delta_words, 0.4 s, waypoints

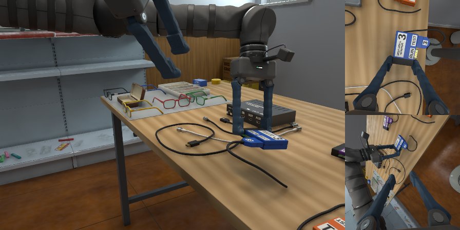R 1 48 477, 37 79 49, -29 60 -74, 44. L 179 230 605, -5 95 -32, -94 -15 -30, 58. Camera 334, -1 30 95, 100 3 0

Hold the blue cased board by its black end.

R right 16 down 13 away 32 tipaway 13 cw 14 tipright 3 L left 53 up 41 away 36 tipnear 6 ccw 13 tipleft 13 close 13
